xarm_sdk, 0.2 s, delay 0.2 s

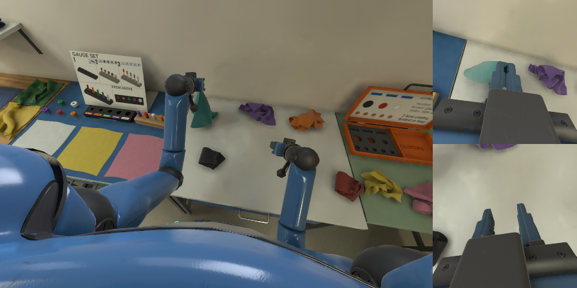R 515 -192 937, 66 12 -74, 4 -99 -12, 39. L 690 192 1078, 82 -9 -57, 0 -99 16, 5. Base. Head 10 58. Camera 98 12 1554, 52 9 -85, 17 -98 0
right.set_servo_cartesian([514.9, -191.9, 936.8, -171.1, -41.1, -3.4])
right.set_gripper_position(351)
left.set_servo_cartesian([689.9, 191.5, 1077.8, 164.5, -53.6, 12.5])
left.set_gripper_position(47)
base.move(0.0, 0.0, 0.0)
head.move(10.0, 58.0)

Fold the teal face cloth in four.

right.set_servo_cartesian([515.0, -192.0, 936.7, -171.1, -41.1, -3.4])
left.set_servo_cartesian([669.6, 144.9, 1135.0, 159.3, -61.1, 8.0])
left.set_gripper_position(61)
base.move(0.0, 0.1, 0.0)
head.move(10.1, 58.0)
